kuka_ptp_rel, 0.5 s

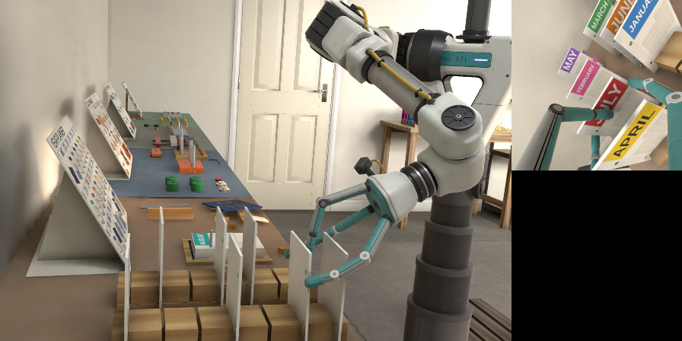R joints 99 -3 -121 71 -126 94 124, 704 -57 947, 62 -61 -49, -35 34 -87, 88, tips 0 23 184, 57 30 202, -57 30 202. Torso joints 368. Base. Camera 1400 330 1222, -82 -54 -19, -56 82 6

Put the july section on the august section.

PTP_REL {A1 4.10, A2 1.45, A3 1.84, A4 2.59, A5 1.99, A6 1.60, A7 -1.99}
GRIP(73.4)
SET_index({index_x -0.6, index_y 1.6, index_z -0.8})
SET_middle({middle_x -0.3, middle_y 1.8, middle_z -0.6})
